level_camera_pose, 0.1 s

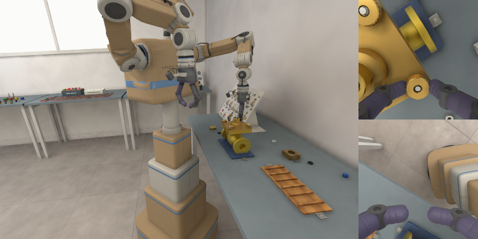R 23 188 656, 0 100 0, -61 0 79, 18, tips 0 -18 131, 0 17 131. L 325 346 947, 0 100 0, 40 0 92, 20, tips 0 19 145, 0 -19 146. Base. Camera 504, -2 34 94, 100 5 0
R506547414500600500439500579018t500500500i500500500 L581586487500600500540500592020t500500500i500500500 B500500500

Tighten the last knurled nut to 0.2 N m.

Rt500499500 L581586487500600500577500564006t500486494i500523491
